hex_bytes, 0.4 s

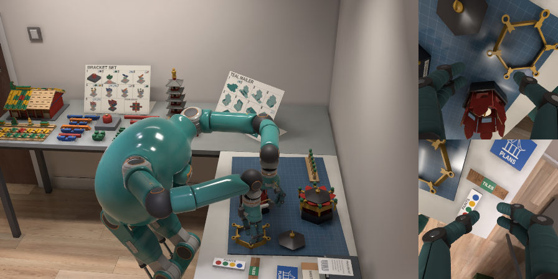R 106 1075 1199, 0 100 0, 39 0 -92, 25, tips 0 -21 145, 12 20 146, -12 21 146. L 192 1125 1434, 1 100 1, -96 1 -29, 70, tips 0 47 146, 12 -41 146, -12 -40 146. Base. Camera 2008, -2 50 87, 100 3 0

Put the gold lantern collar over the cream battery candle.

72EA038CE80E7FF765CA380080080080080080080080080086787CAEA8138006206EC80081D8008007C78068007C0806800800800
